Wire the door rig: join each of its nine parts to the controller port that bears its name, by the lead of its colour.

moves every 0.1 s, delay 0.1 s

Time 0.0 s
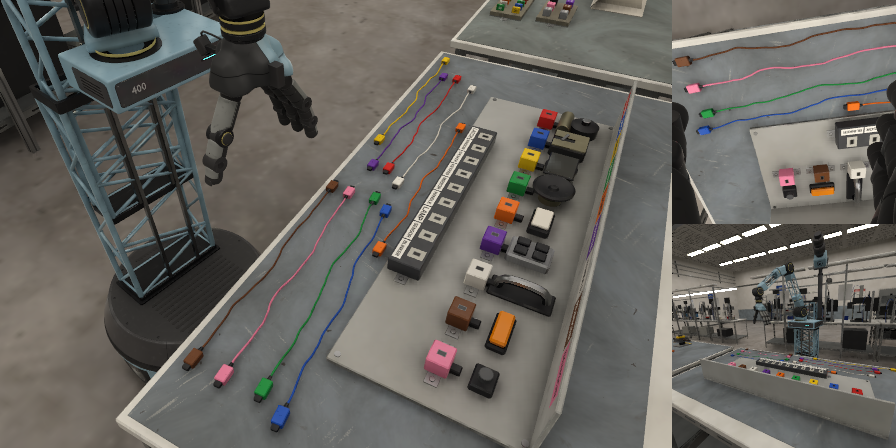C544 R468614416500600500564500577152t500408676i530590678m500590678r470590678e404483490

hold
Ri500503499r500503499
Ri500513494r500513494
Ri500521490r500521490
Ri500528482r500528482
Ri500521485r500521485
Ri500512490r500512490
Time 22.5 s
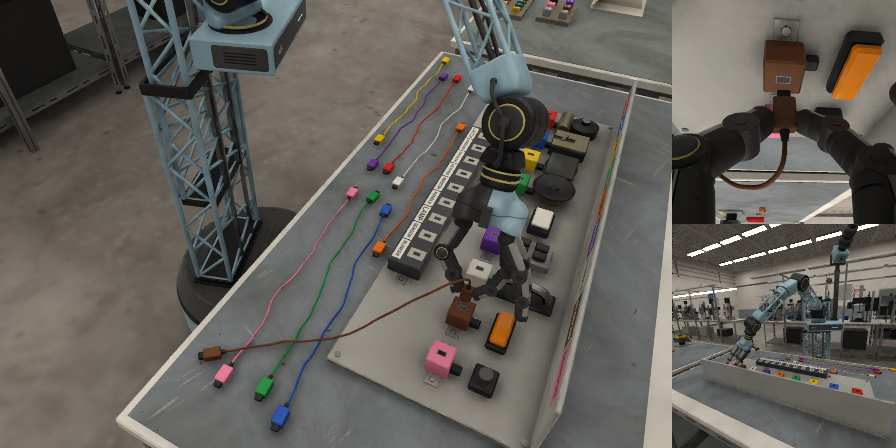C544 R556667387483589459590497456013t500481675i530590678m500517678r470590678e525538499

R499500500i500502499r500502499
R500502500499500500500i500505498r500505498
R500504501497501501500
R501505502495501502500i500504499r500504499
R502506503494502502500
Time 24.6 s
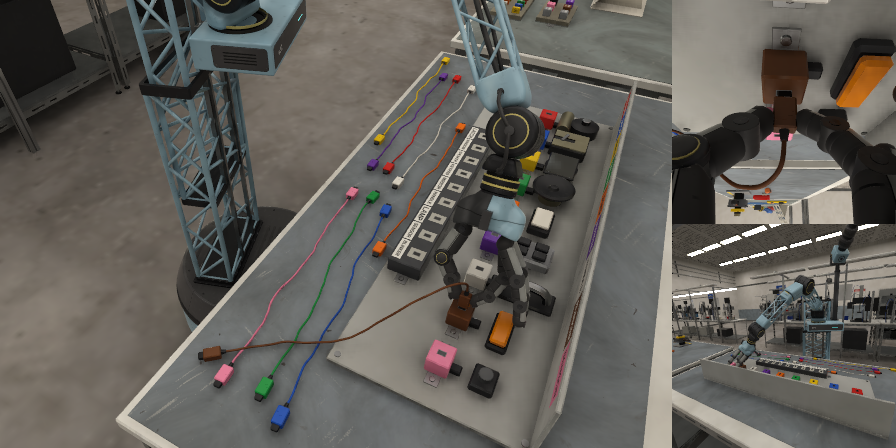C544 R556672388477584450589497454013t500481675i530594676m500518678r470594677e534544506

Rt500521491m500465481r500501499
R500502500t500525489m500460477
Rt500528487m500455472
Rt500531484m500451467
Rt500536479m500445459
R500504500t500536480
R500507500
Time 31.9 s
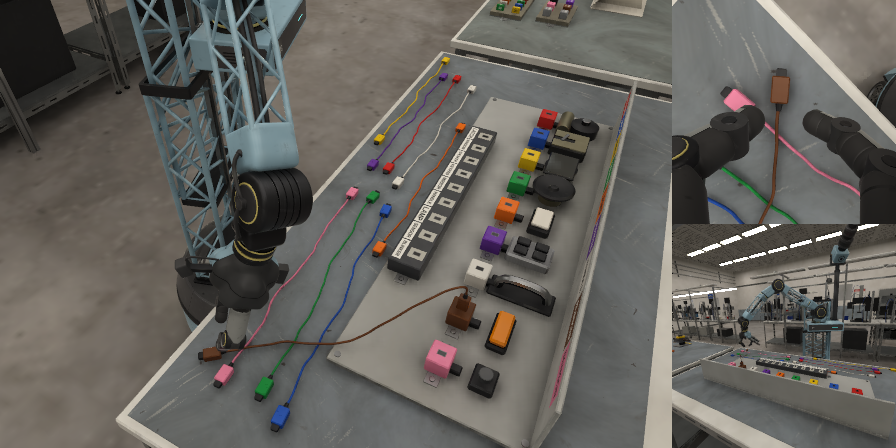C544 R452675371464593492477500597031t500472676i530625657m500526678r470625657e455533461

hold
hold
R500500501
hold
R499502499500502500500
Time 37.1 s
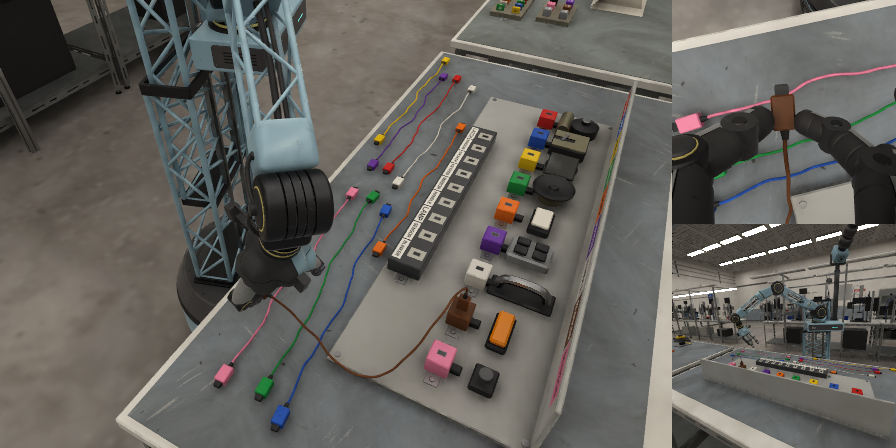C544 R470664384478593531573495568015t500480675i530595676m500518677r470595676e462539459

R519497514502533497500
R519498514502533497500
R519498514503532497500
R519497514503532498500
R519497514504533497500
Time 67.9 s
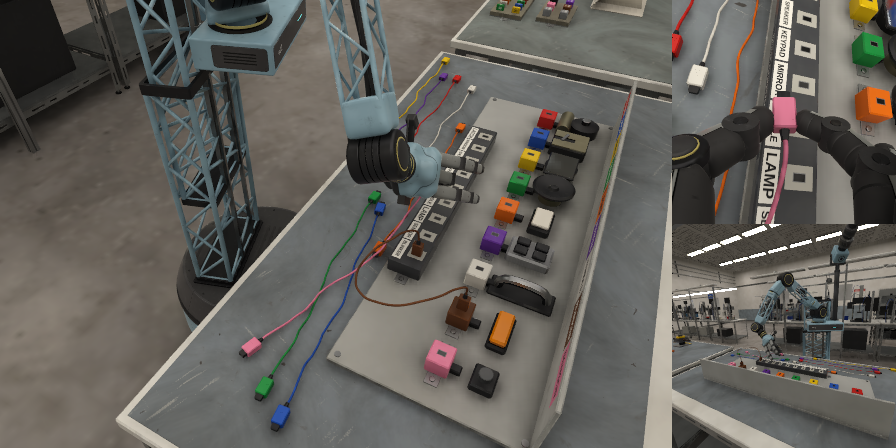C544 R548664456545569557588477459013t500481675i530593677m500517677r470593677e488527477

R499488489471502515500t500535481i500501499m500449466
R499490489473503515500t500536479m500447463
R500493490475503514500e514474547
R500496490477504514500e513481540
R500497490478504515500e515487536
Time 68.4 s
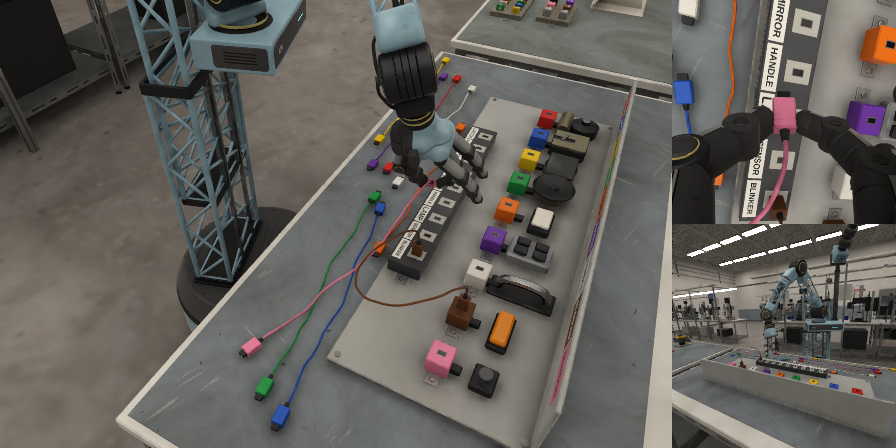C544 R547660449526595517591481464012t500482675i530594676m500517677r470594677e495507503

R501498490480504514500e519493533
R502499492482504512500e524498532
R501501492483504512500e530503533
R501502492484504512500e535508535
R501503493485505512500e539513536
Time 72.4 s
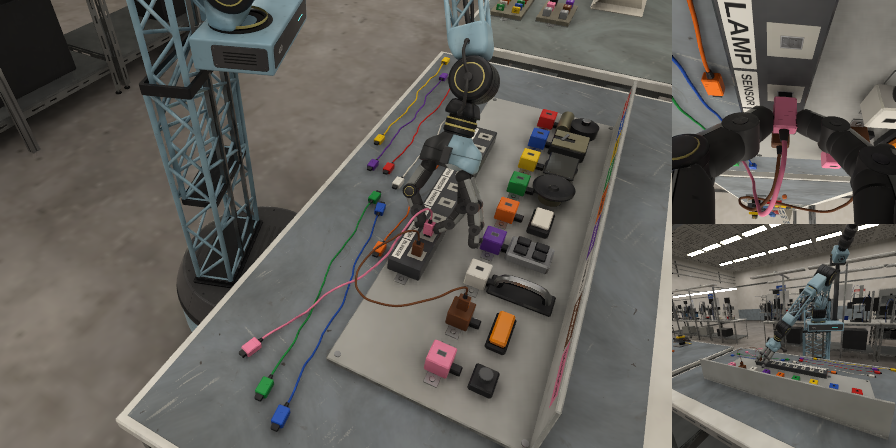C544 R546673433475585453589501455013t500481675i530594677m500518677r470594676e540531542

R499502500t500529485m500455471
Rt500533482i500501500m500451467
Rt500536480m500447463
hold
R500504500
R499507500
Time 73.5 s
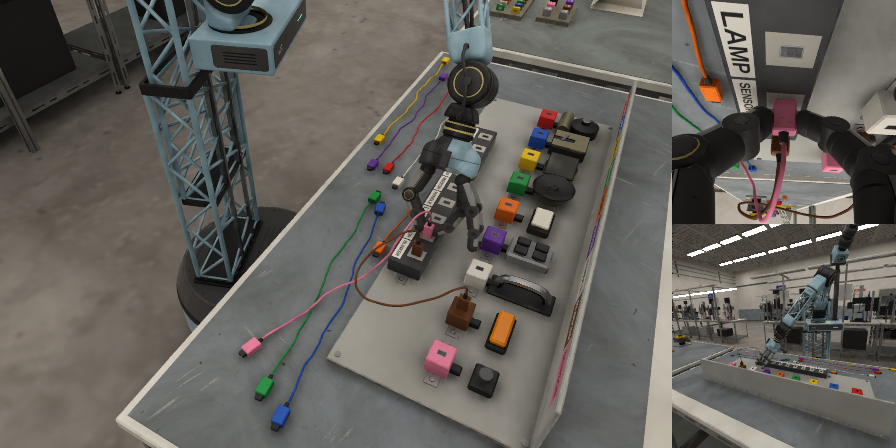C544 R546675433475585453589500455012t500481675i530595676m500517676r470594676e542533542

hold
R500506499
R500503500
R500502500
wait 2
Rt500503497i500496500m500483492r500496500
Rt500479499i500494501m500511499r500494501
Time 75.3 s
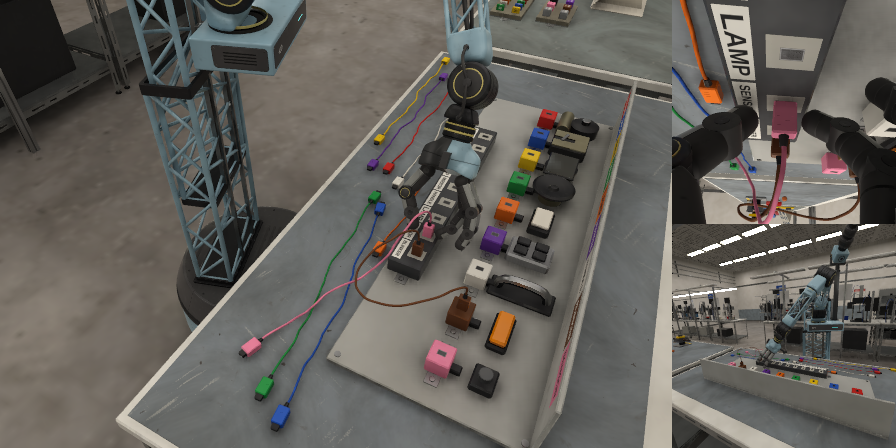C544 R546675433475585453589501455035t500466675i530573679m500525678r470572679e542533542

R500498500
R501490502
R503478505
R506462510
R508449514501498501500
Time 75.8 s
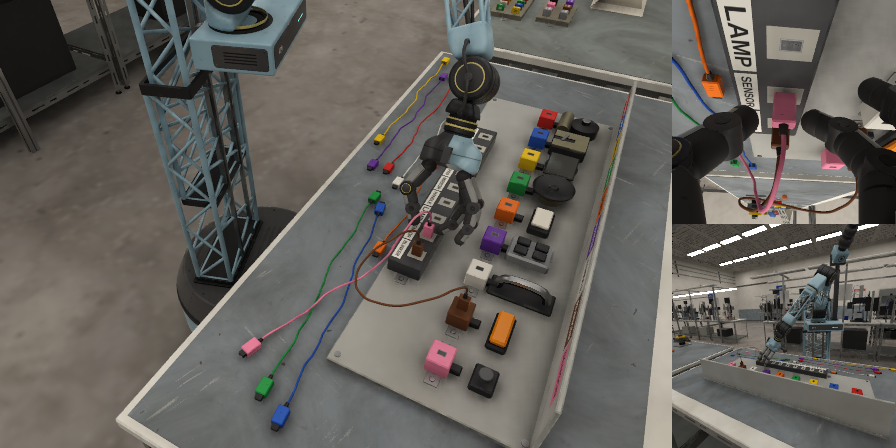C544 R546673433475585453589501455035t500467675i530567678m500525678r470567679e540530543

R508441517503493504500
R506440517505488507500
R501445515507482511500
R493453510509477514500
R480470496510474515500
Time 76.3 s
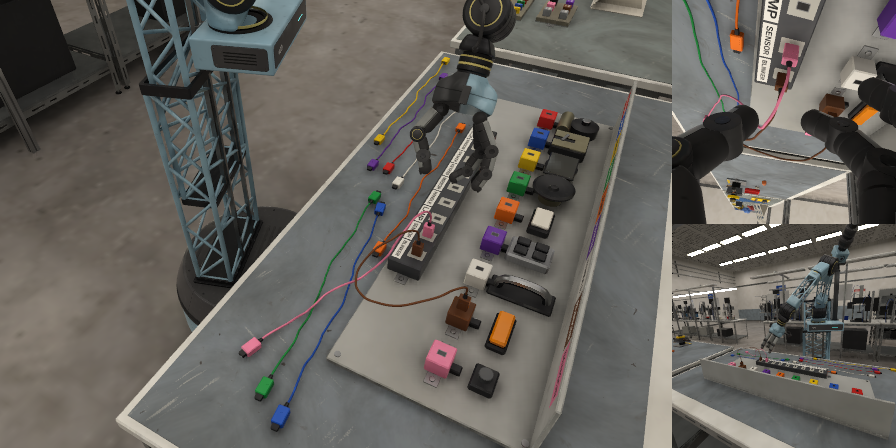C544 R550643442476586454595511470035t500467675i530567678m500525678r470567679e525510551

R469486482511473515500
R463499473511473514500
R464503472511473514500
R464505473510473513500
R465506472510473513500
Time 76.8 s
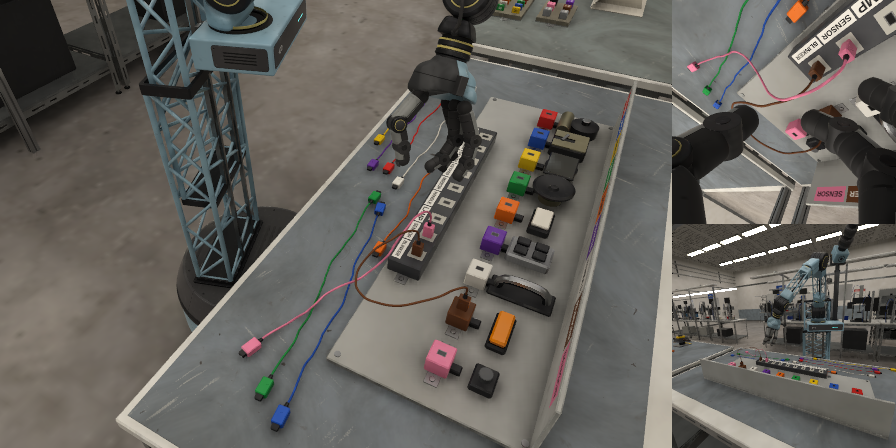C544 R535636434475587458591536521035t500467675i530567678m500525678r470567679e509500539

R465507472510472512500
R465506472511472512500
R465506472511472512500
R465507472510472512500
R465508472510472512500
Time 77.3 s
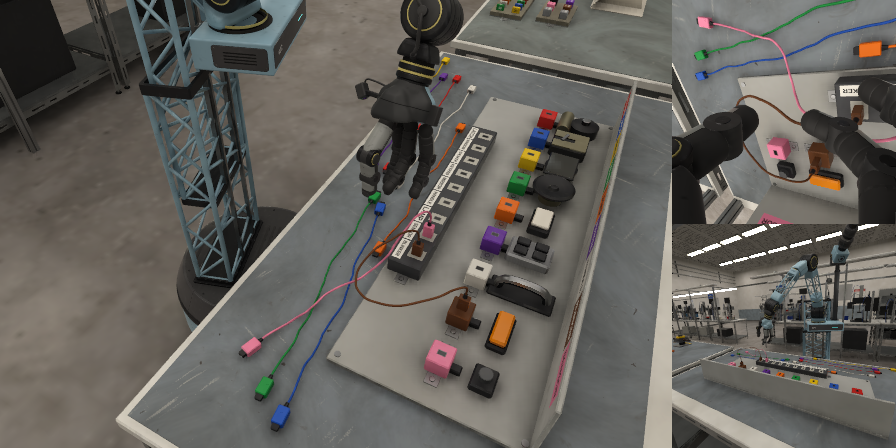C544 R517639419475589462559545567035t500467675i530567678m500525678r470567679e497498521

R465507472510472512500
R465506472511472511500
R466507472511472510500
R465508472510472510500
R466510472510471510500
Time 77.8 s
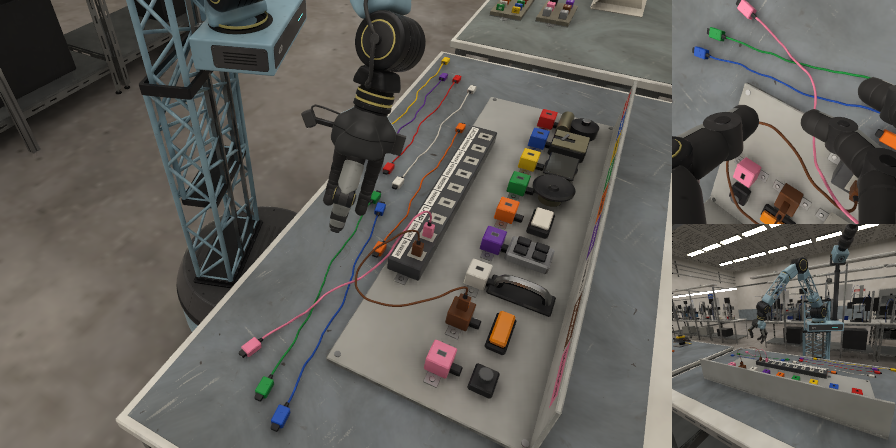C544 R501643406474590466514538591035t500467675i530567678m500525678r470567679e485500505

R467514473510471510500
R467518474510471510500
R468522475510471509500
R470525476510473509500
R474525479508478507500e485519473
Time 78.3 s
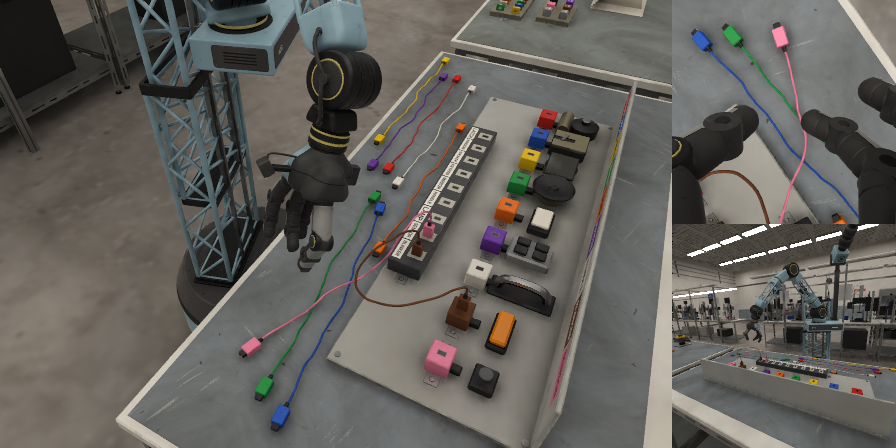C544 R483651391474592470456516588035t500467675i530567678m500525678r470567679e471506489

R480525483505484505500
R483524486504488503500e487517478
R482526486503490503500e477518475
R480533485503492502500e475523472
R482537486502494501500e480526473
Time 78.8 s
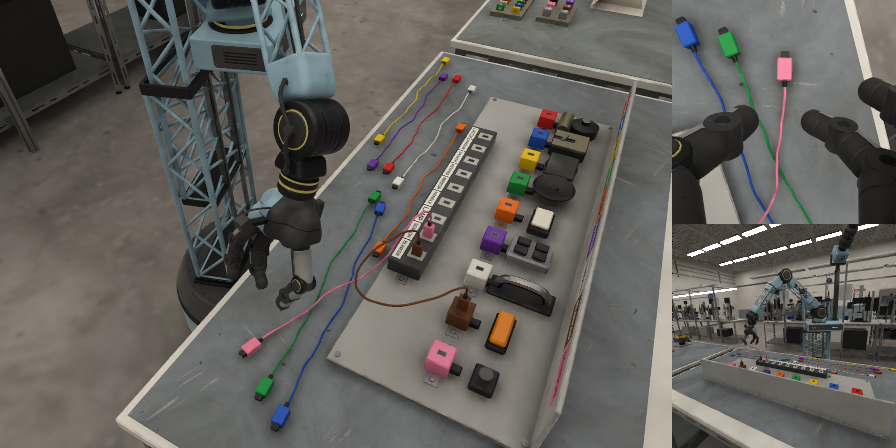C544 R471664382474593473431502573035t500467675i530567678m500525678r470567679e463516476

R487530489e483522479
R492519494e486514486
R496508497499500500500e492506494
hold
R500499500
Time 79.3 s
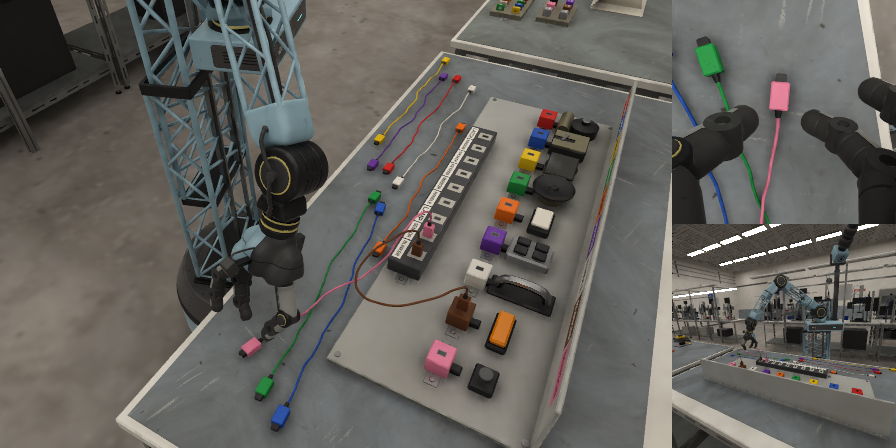C544 R465677377474593473428500569034t500467675i530567678m500525678r470567679e454525466

hold
hold
hold
R501500501
hold
hold
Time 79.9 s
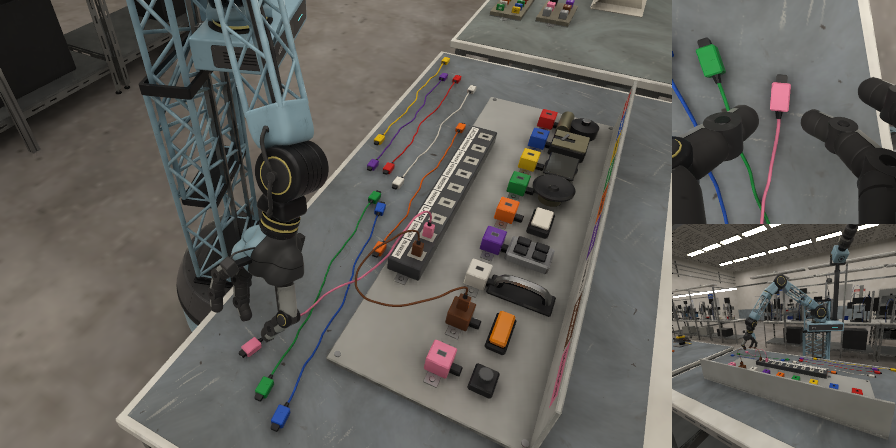C544 R465677377474593473428500569034t500467675i530567678m500525678r470567679e454525466

R500499500
hold
Ri500511500m500502500r500511499
R499504498500501500500t500503500i500558479r500557478e495504496
R496510494499502500500t500504500e490510491
R495516493499502499500e491514489
R496519494499502499500t500501500m500498499r500514491e497514490
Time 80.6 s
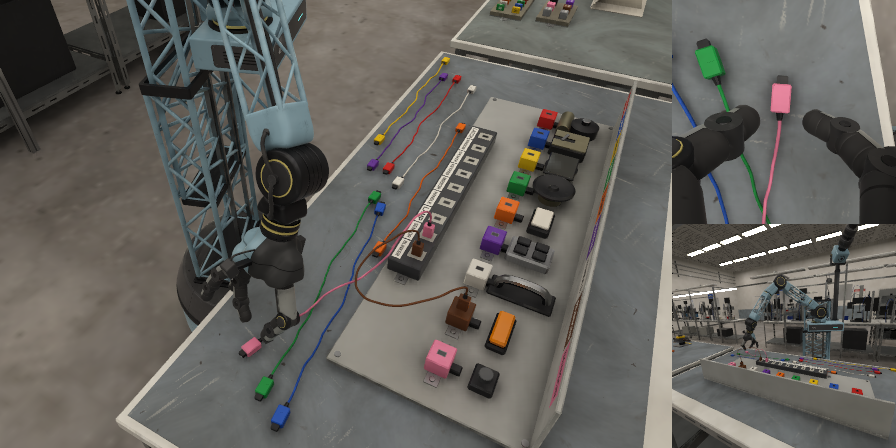C544 R465678377474593473428500570035t500468675i530599673m500526678r470598673e453527465

R498517497t500503499i500500499m500492497r500501500
R499515499t500501500i500501499m500500499r500501499
R500511500t500502500i500501500m500497500r500499501
R500506500t500506499i500496503m500492498r500495504
R500503500t500511497i500493506m500484495r500492506
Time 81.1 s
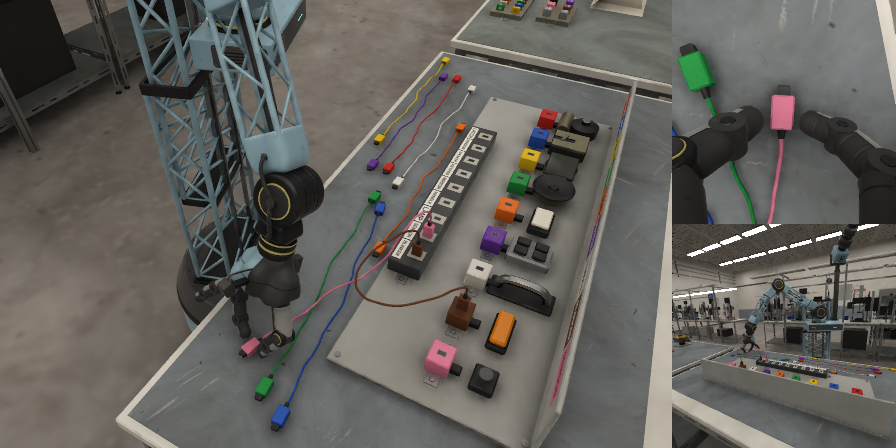C544 R464687374474593473430501571029t500471675i530624657m500523677r470623658e453533461

Rt500500501i500500499m500505501r500502499
Ri500505496
Rt500495502i500506495m500513504
Rt500498501i500507494m500503502
Rt500503500m500496500
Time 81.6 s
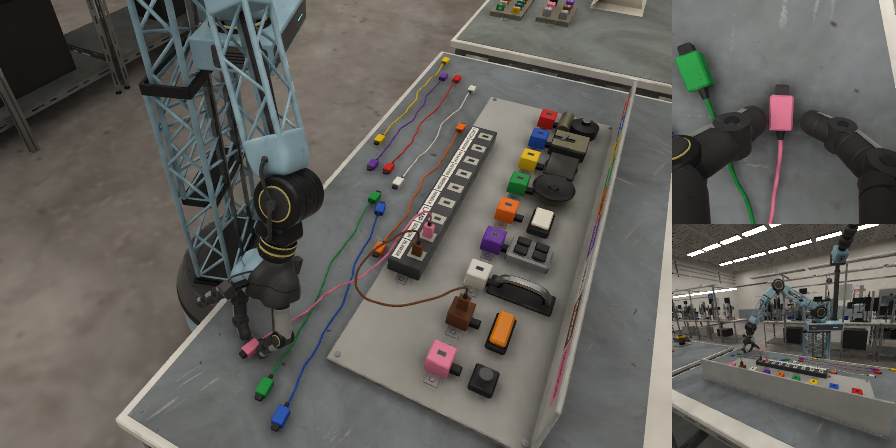C544 R464687374474593472430502571026t500474675i530619662m500523677r470623658e453533461

Rt500505500m500495500
Rm500495500
Rt500505500m500495500
Rt500505500m500495500
Rt500505500m500495500
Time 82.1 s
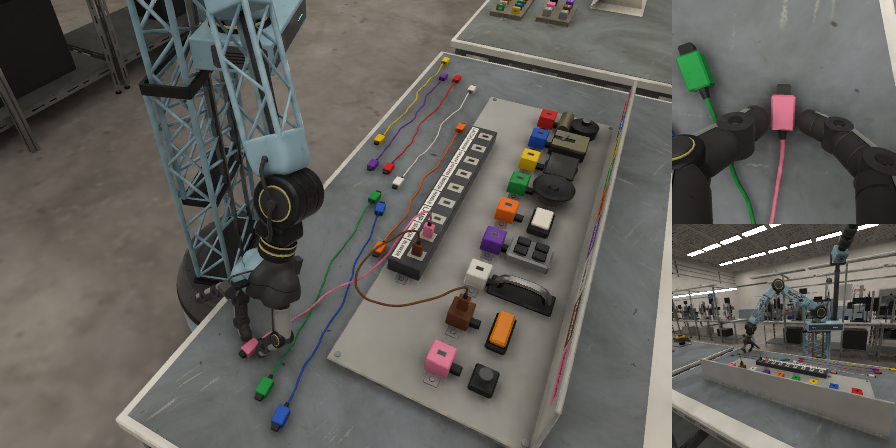C544 R464687374474593472430502571021t500477676i530624657m500521678r470624657e453533461

Rt500501500m500498500
Rt500505498i500498501m500491497r500497503
Rt500509496i500494505m500484493r500493506
Rt500512495i500492507m500481492
Ri500492506r500492506
Rt500513495i500492506r500492506
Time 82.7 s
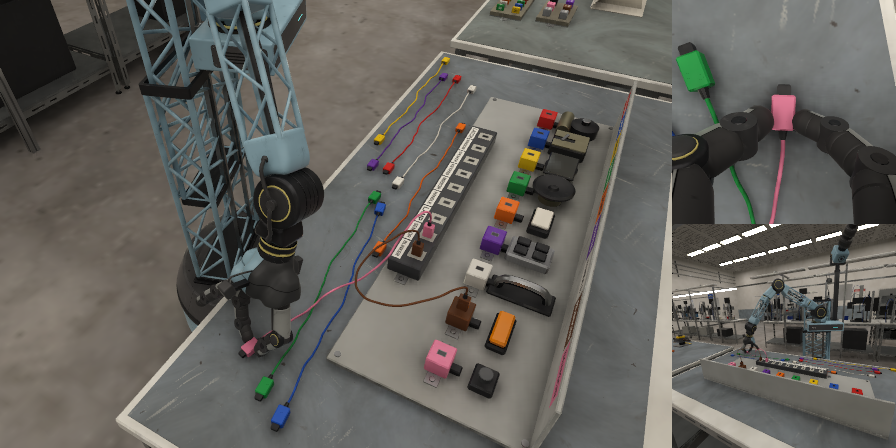C544 R464687374474593472430502571014t500479676i530619662m500517678r470618662e453533461

Rt500512496i500492506r500492506
Ri500492505r500492505
Ri500492505m500482493r500492505
Ri500493504r500492505
Ri500492504r500492505
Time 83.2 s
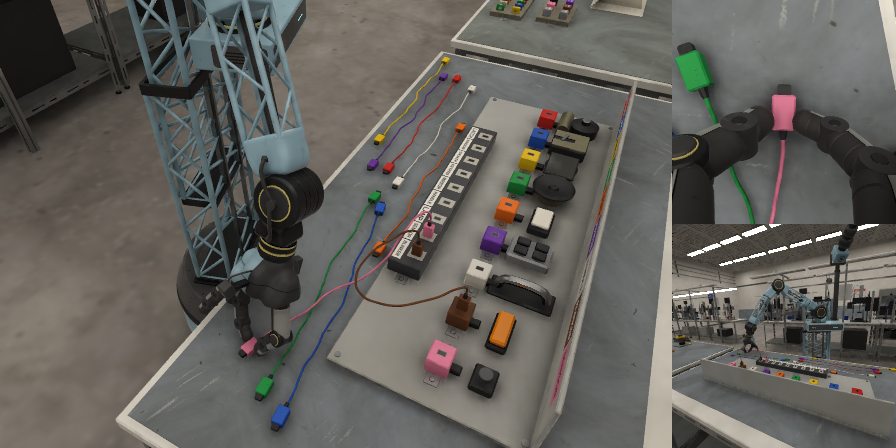C544 R464687374474593472430502571014t500480676i530607670m500517678r470609669e453533461

R501493500i500493504r500492505
R501481500i500493503
R502463502i500494503
R503447506500501500500t500508497m500488496r500497501
R509441515501505500500t500506498i500497501m500492497
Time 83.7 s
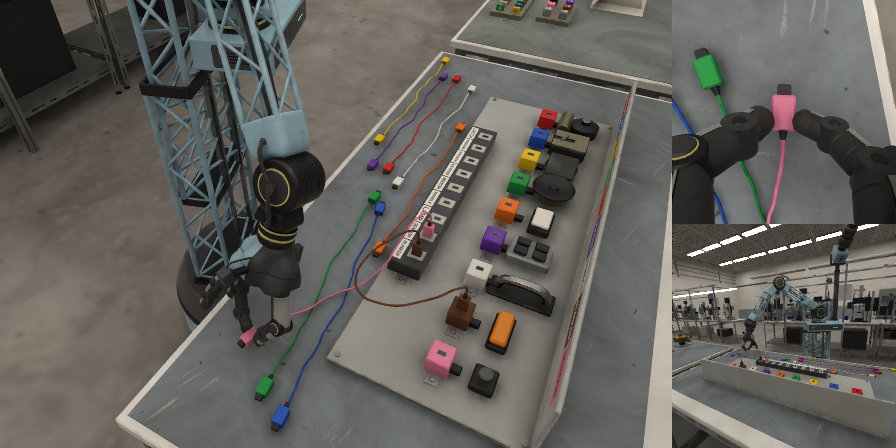C544 R464680375474593472430501571014t500480676i530597675m500517678r470601674e451528464

R516444524502510501500t500507497m500490496
R521456530502518501500t500508497m500487495r500497501
R523469532502526502500t500510496m500485494r500496501
R521482530502531501500t500511496m500483493
R520490527503533501500t500512495m500481492r500498501
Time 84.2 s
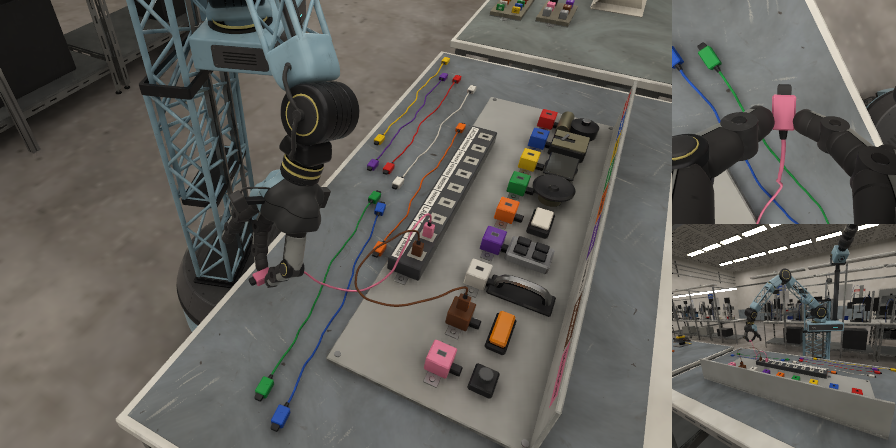C544 R472654388466593483453499588014t500480675i530594676m500518678r470596676e455513476

R518493524503534501500
R517496524503534501500
R517497524502534500500
R517498524502534500500
R516498524502534500500
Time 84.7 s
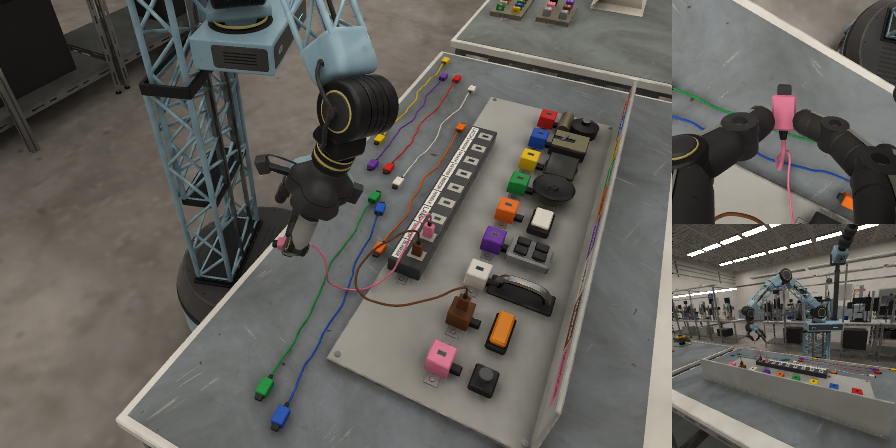C544 R480651400463593505505496600014t500480675i530594676m500517678r470595676e463515477

R516498524503533499500
R515498525503533499500
R515497525502534499500
R515498525502534499500
R515497525502533498500
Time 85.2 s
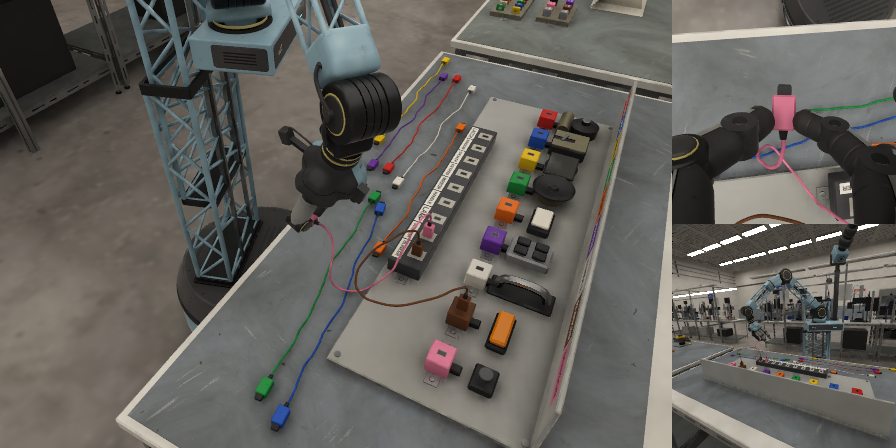C544 R490650414475593529564493576014t500480675i530594676m500517678r470595676e466516477

R514498525502533498500
R514497525501534498500
R514498525501534498500
R514497526501534498500
R513497526502533498500
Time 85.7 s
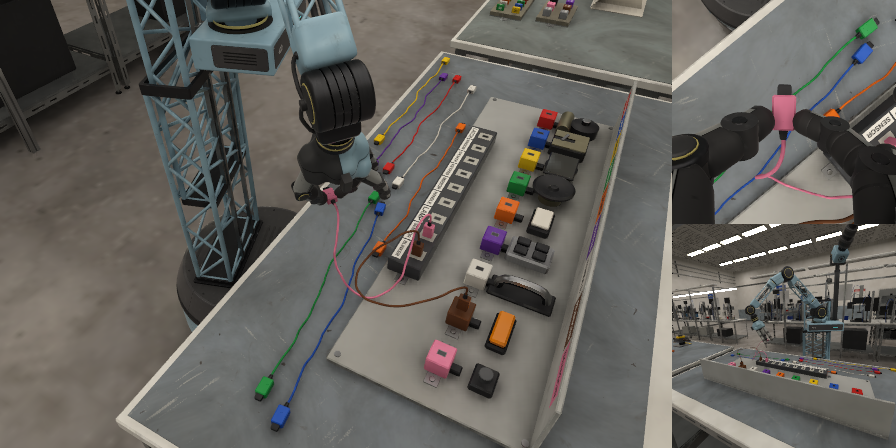C544 R497649426496592538594490533014t500480675i530594676m500517678r470595676e463510481

R514497526502533498500
R515497529502533497500
R517497533503533497500
R521496540504528496500
R527495548504522495500
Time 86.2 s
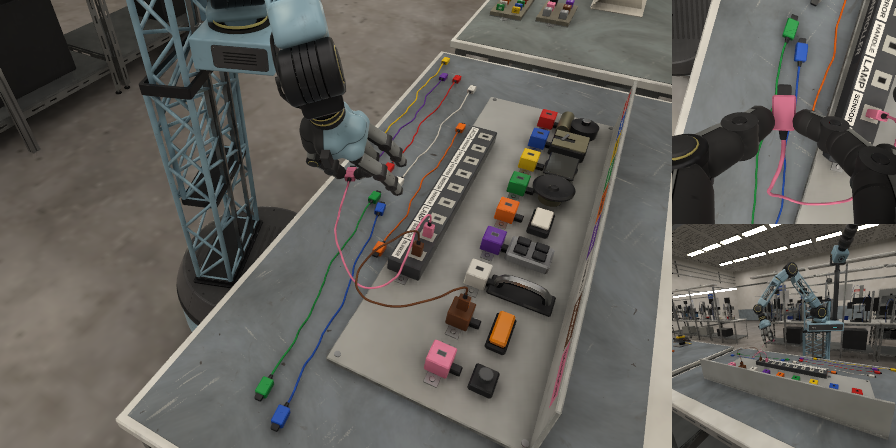C544 R506647443524590536595487470014t500480675i530594676m500517678r470595676e459501491

R533497553504513494500
R538499554505506494500
R542508547504502495500
R547517538503501496500
R550528527502501497500
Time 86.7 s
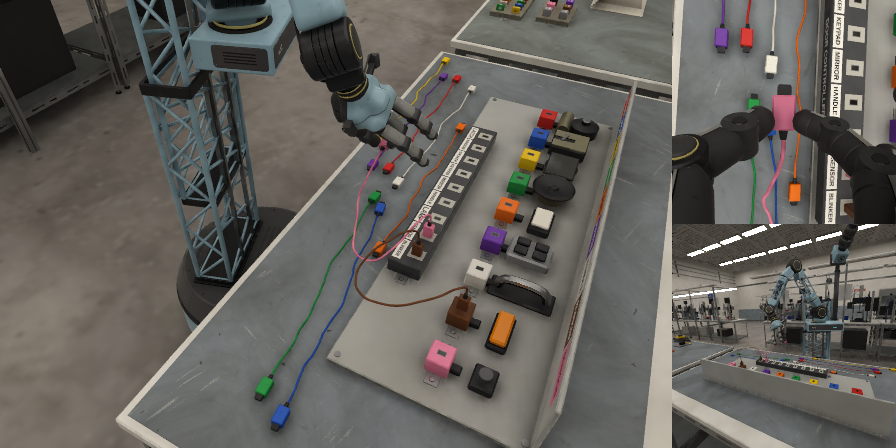C544 R525648468537585536587482453014t500480675i530594676m500517678r470595676e460495500

R550536515501501498500
R545540502
R540539494499500498500
R530532492
R520523493499500499500
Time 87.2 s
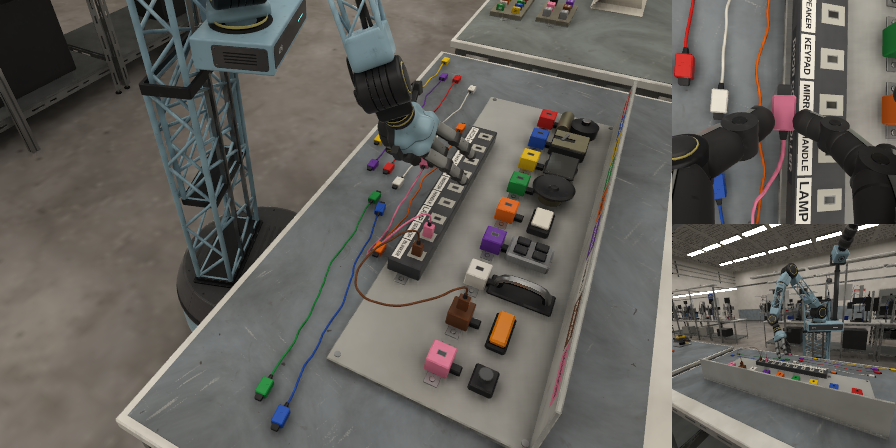C544 R548666472540584537586481452014t500480675i530594676m500517678r470595676e473508488

R511512496
R504505498t500511496m500482493
Rt500508498m500488496r500499500
Rt500505499m500492498
hold
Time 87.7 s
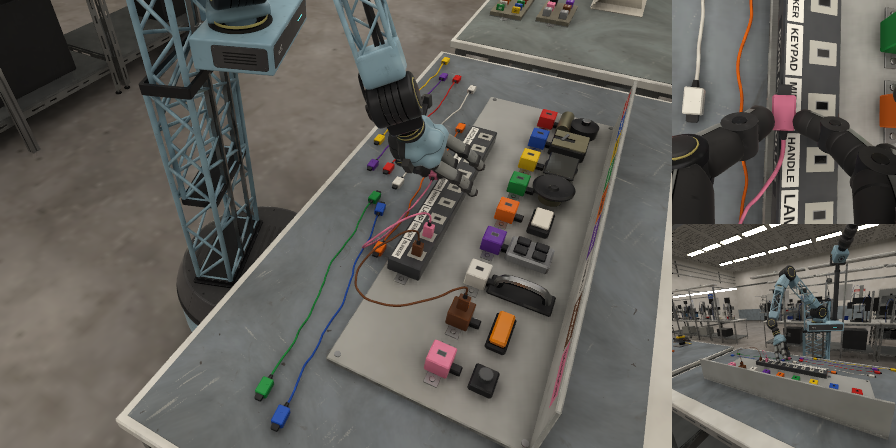C544 R552671471540584537586480452015t500480676i530594676m500518678r470594676e477514483

R501501501m500491497r500501500
R503502505t500506498i500501500
R505504508
R506508509
R506510508
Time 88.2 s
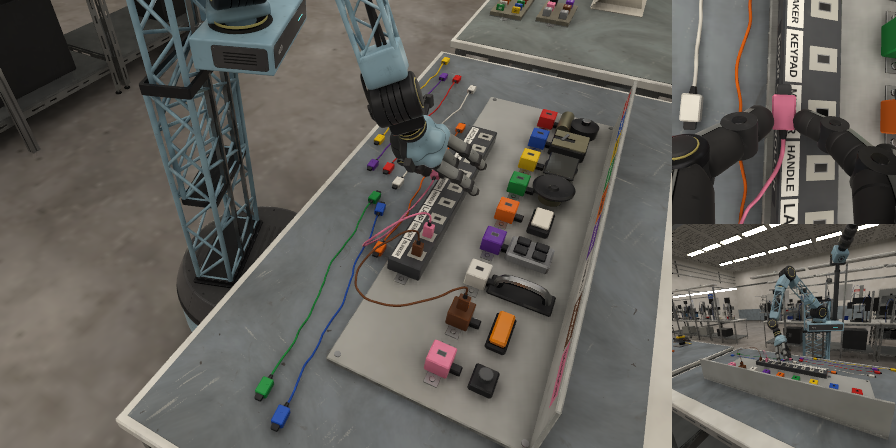C544 R553672473540584537586480452015t500479676i530595676m500518678r470595676e477514483

R504509505
R502506502
R501505500
R501505499501500499500
R501505499507498496500
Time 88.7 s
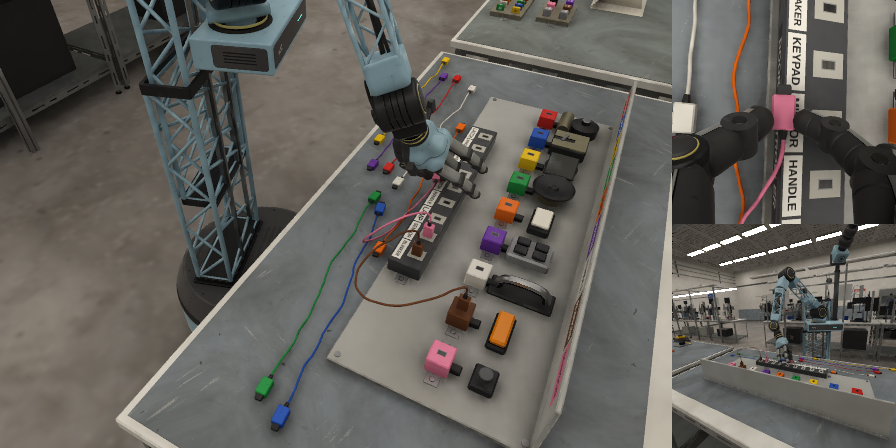C544 R555676475540584537586480452015t500479676i530595676m500518678r470595676e479517481

R500506498514497492500t500507497m500490496
R500507497518496490500t500508497m500487496
R500508497518496490500t500509497m500485495
R501508498518496490500t500510496m500483493
R501509499518496490500t500511496i500499500m500481493
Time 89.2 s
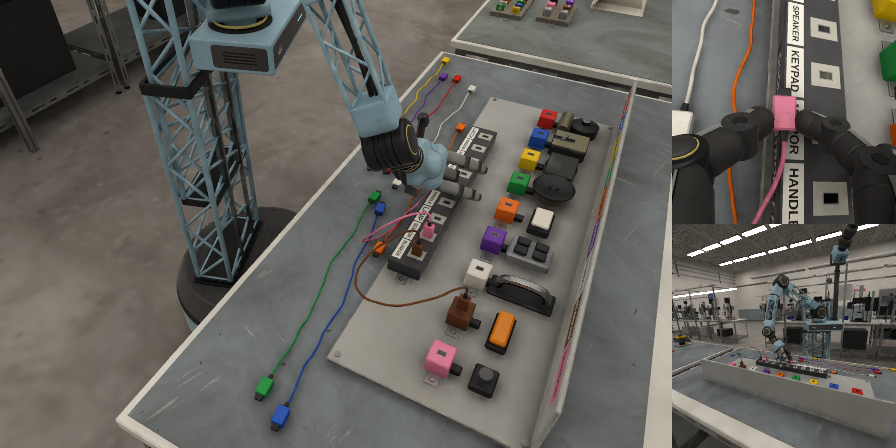C544 R555677474547566558586480453014t500480675i530595676m500518678r470595676e473530468

R501509499518496490500t500512496m500480492
R501509500516497491500m500481493
R501508501511498494500
hold
hold
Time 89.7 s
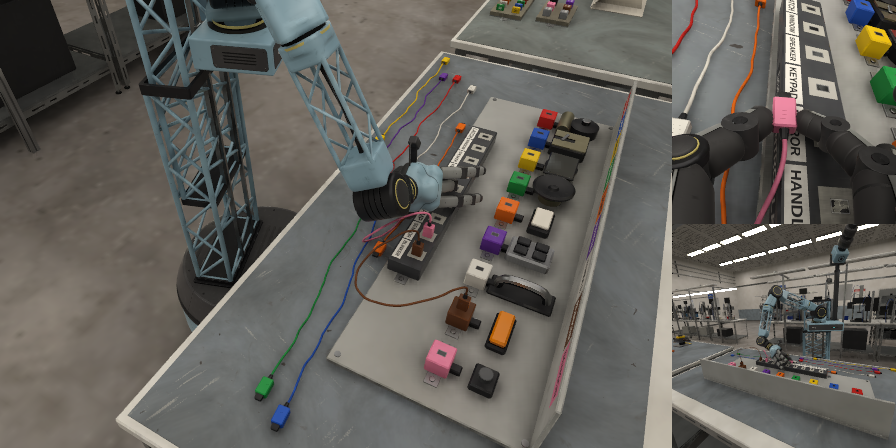C544 R555678474552543574585480452014t500480675i530594676m500518678r470595676e467550454

R501503502
R501494502t500521491i500504498m500467484r500504498
R500481503t500533483i500505498m500451469
R500460502t500534481i500502499m500449466r500502499
R498446496t500529485i500496502m500456473r500495502
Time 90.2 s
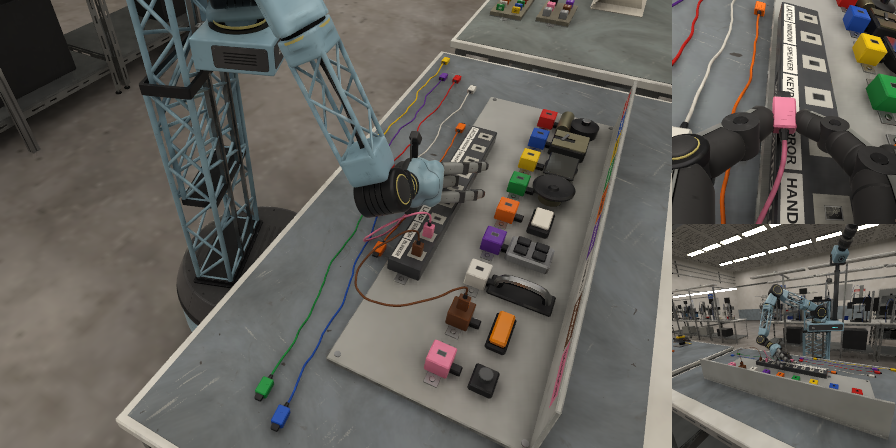C544 R556674475552543574585480452013t500481675i530598675m500517678r470597675e467548455

R497450476498499502500t500524489i500491504m500462480r500492503
R496463456495499503500t500522490i500493503m500464481r500494503
R495475442486499505500t500526488i500498501m500459477r500498501
R493480439478500508500t500529485i500502499m500454472r500502499
R493482440473501510500t500533482i500503499m500450467
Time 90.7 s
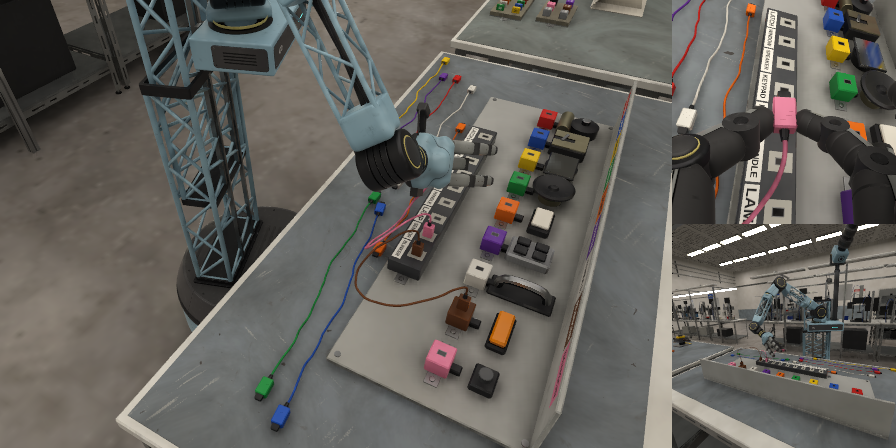C544 R553654456548555568587479456013t500481675i530591678m500517678r470591678e464532464

R494485440472501511500t500536479m500446462
R493487439471501512500i500502499r500502499
R493487439471502514500
R494487441472503515500
R495488440472504515500
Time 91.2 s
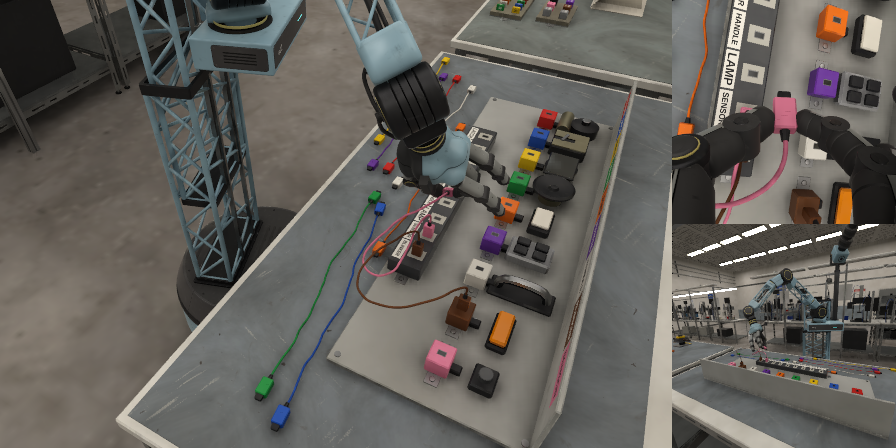C544 R549647424534588532591478464012t500482675i530594676m500517677r470594676e472517477

R495489439472504516500
R494490440473505517500
R495492440473506518500
R495495439473506518500
R496499439474506518500
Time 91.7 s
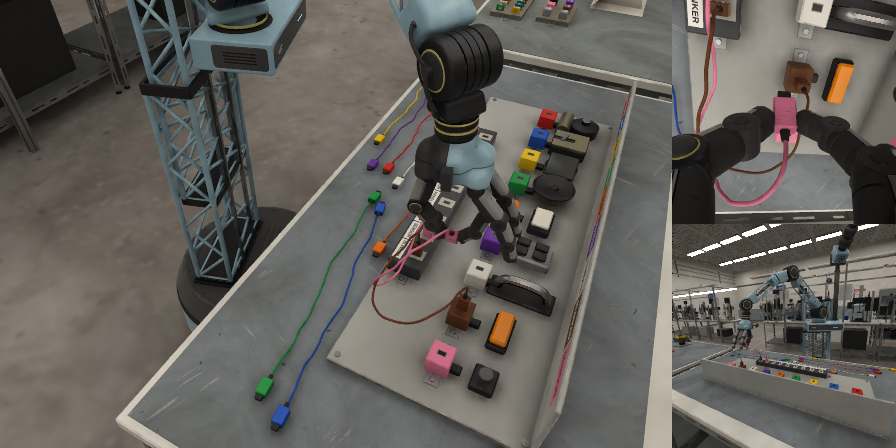C544 R546642392508599487592488464012t500482675i530594676m500517677r470594676e489515488

R496506440477507517500
R497525449483505513500
R497544460489502509500
R496554476494501505500
R498553488496500502500
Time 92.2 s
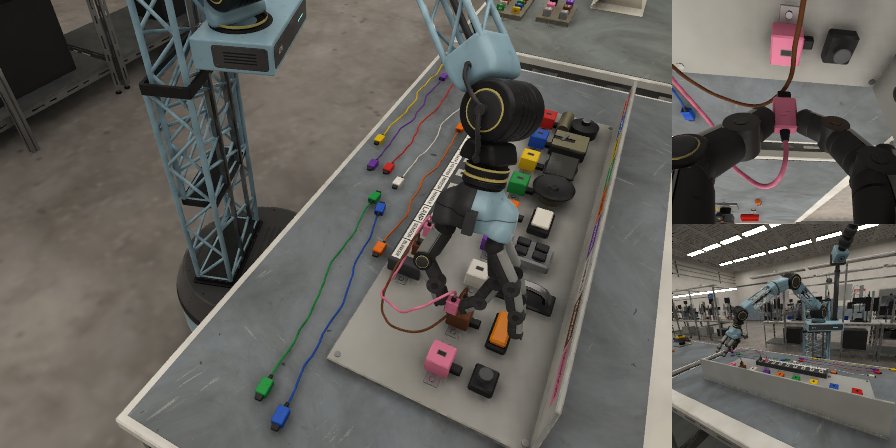C544 R543650368486591462591497458012t500482675i530594676m500517677r470594676e510533487

R500542496
R500529500
R500514501
Rt500531483i500498501m500451468r500498501
Rt500526487i500493503m500457475r500493503
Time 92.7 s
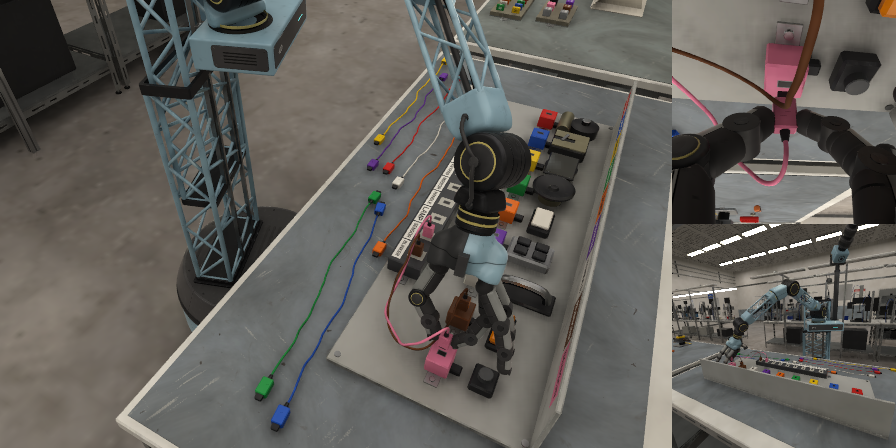C544 R543669364484590459591497458012t500482675i530594676m500517678r470594676e516545483

R500500500t500522490i500491503m500464481r500492503
Rt500516493i500495502m500472487r500495502
Ri500501500r500501500
R500502501497500501500i500505498r500505498
R500505501494500501500
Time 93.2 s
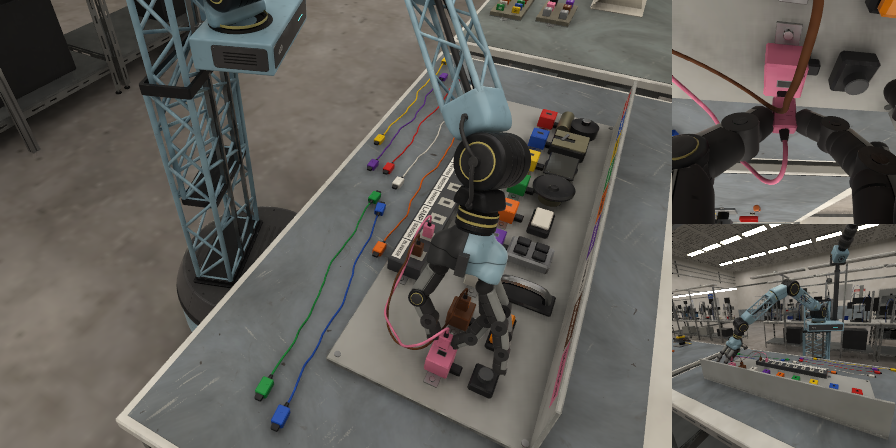C544 R543669364484590458591497459013t500481675i530588679m500517678r470588679e516545483

R501507501494500501500t500518493i500504498m500471487r500504498
R500507501i500503499
R500505499499500501500t500517493m500472487
R501503499r500501500
R505501497r500501500
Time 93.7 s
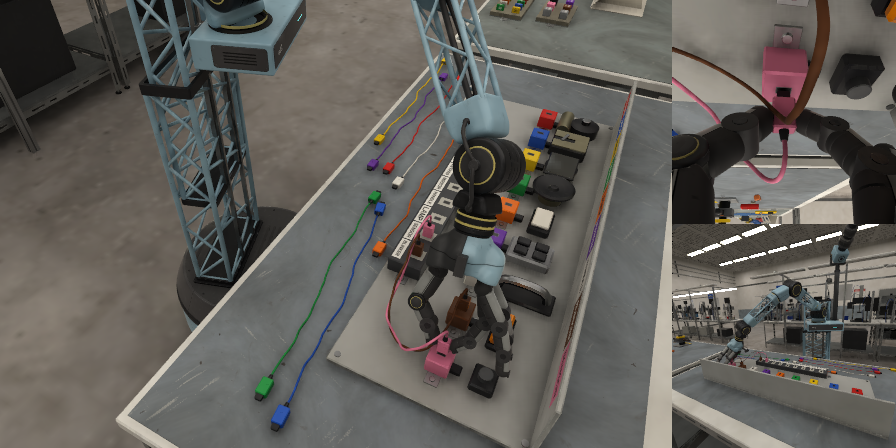C544 R543671364483586453591495459014t500481675i530594677m500517678r470593677e520547487

R507500495
R508500493
R509500492
R507499494
R503498497
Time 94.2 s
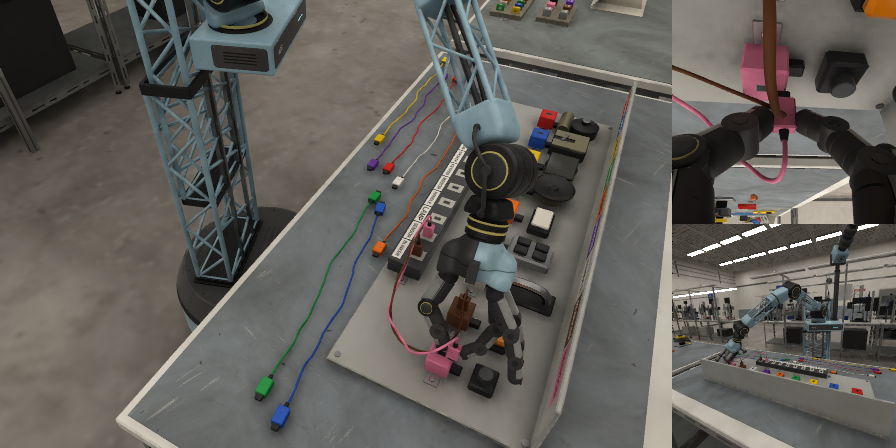C544 R547672361483586453591496459014t500481675i530594676m500517678r470594677e521550485

R498495502
R493493506
R489495509
R488499509
R492500507
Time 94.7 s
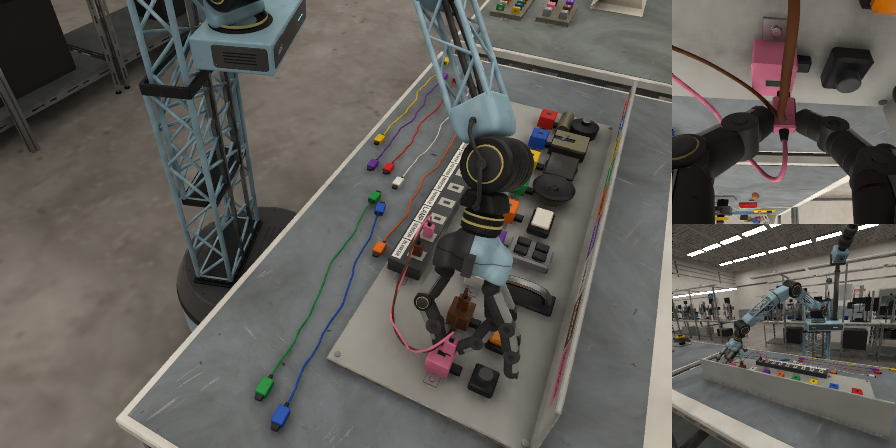C544 R544670363483586453591496459014t500481675i530594677m500517678r470594677e520548486

hold
R500500501
hold
hold
hold
R500501501500501500500
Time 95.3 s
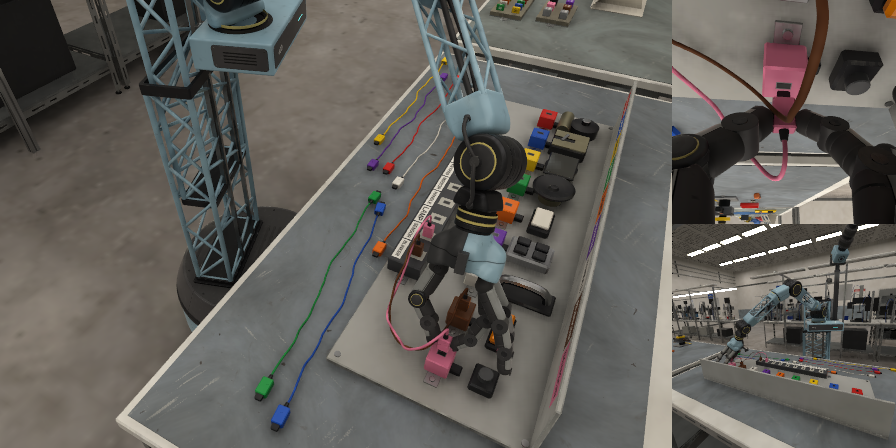C544 R543670364483586453591496459014t500481675i530594677m500517678r470594677e520546487

R501501501
R501501500499501500500
R501501500499501501500
R500503501
R500503500500501500500
